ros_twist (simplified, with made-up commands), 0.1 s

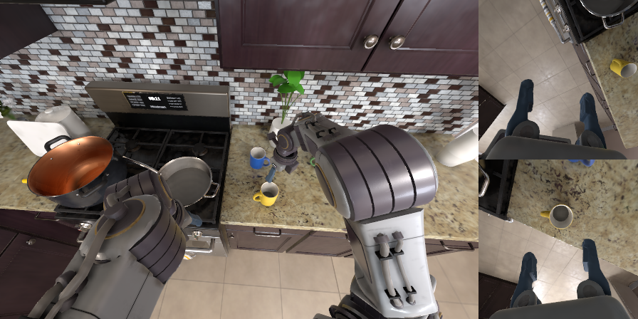R 371 -356 1186, 4 0 -100, -5 -100 0, 71. L 369 -10 1296, 0 0 -100, 0 -100 0, 72. Base. Camera 216 -48 1683, 46 -39 -80, -65 -76 0

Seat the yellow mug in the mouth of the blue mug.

right_twist: {linear: {x: -0.005, y: -0.037, z: -0.095}, angular: {x: -0.02, y: -0.43, z: -0.46}}
right_gripper: {position: 0.049}
left_twist: {linear: {x: 0.000, y: 0.000, z: 0.000}, angular: {x: 0.00, y: 0.00, z: 0.00}}
left_gripper: {position: 0.072}
cmd_vel: {linear: {x: 0.000, y: 0.000}, angular: {z: 0.00}}
